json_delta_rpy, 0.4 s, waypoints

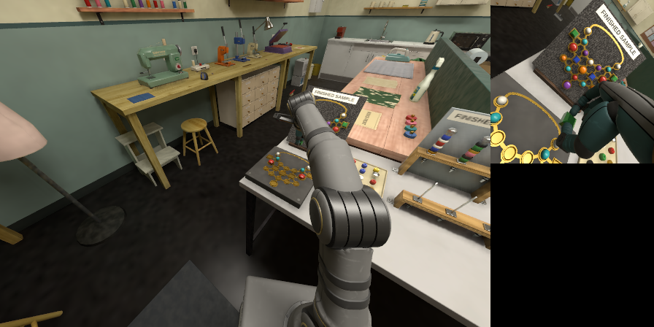R 593 30 152, 0 0 -100, 83 -56 0, 7, tips 15 25 91, 15 51 92, 5 38 53. Base. Head 8 42. Camera 39 171 528, 73 10 -68, 14 -99 0

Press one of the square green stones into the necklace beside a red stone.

{"arm": {"position": {"x": 32.0, "y": 82.6, "z": -65.1}, "rotation": {"roll": 0.0, "pitch": -0.2, "yaw": 2.5}, "grip": 0.00, "thumb": {"thumb_x": 0.7, "thumb_y": 8.5, "thumb_z": -3.7}, "index": {"index_x": 1.0, "index_y": -8.2, "index_z": -4.8}, "middle": {"middle_x": 0.0, "middle_y": -0.5, "middle_z": 0.7}}, "base": {"forward": 0.0, "left": 0.2, "turn_left": 0.0}}
